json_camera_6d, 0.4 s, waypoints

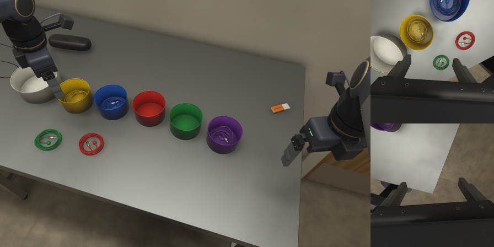R 268 70 539, -4 56 83, 99 -7 9, 109. L -346 -111 679, -4 55 83, 52 72 -45, 88. Camera 679, 4 -56 -83
{"right": {"position": [0.268, 0.070, 0.539], "rotation": [-0.109, -0.827, 0.552, 0.993, -0.070, 0.091], "gripper": 0.109}, "left": {"position": [-0.346, -0.111, 0.679], "rotation": [0.852, -0.417, 0.318, 0.523, 0.721, -0.455], "gripper": 0.088}}

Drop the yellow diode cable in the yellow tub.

{"right": {"position": [0.268, 0.070, 0.539], "rotation": [-0.113, -0.827, 0.551, 0.993, -0.075, 0.092], "gripper": 0.110}, "left": {"position": [-0.346, -0.094, 0.625], "rotation": [0.716, -0.563, 0.413, 0.697, 0.611, -0.374], "gripper": 0.110}}
